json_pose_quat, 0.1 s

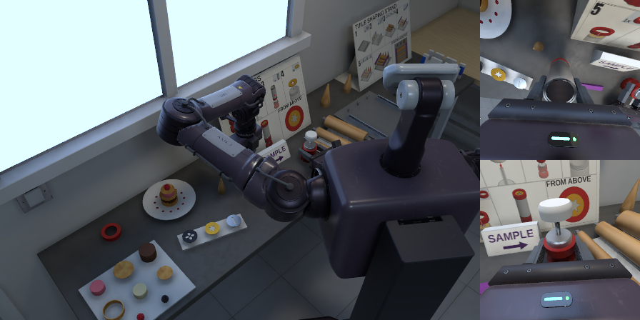R 613 11 42, 88 43 -21, 44 -90 0, 55. L 479 264 146, 0 -1 -100, 63 -77 0, 53. Base. Camera -514 390 1136, 71 -8 -70, -11 -99 -1
{"right": {"position": [0.613, 0.011, 0.042], "rotation": [0.143, -0.758, -0.175, -0.612], "gripper": 0.055}, "left": {"position": [0.479, 0.264, 0.146], "rotation": [0.002, 0.942, 0.337, -0.002], "gripper": 0.053}, "base": [0.000, 0.000, 0.000]}

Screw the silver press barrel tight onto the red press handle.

{"right": {"position": [0.613, 0.011, 0.043], "gripper": 0.043}, "left": {"position": [0.485, 0.252, 0.154], "rotation": [-0.001, 0.928, 0.373, 0.000], "gripper": 0.043}}
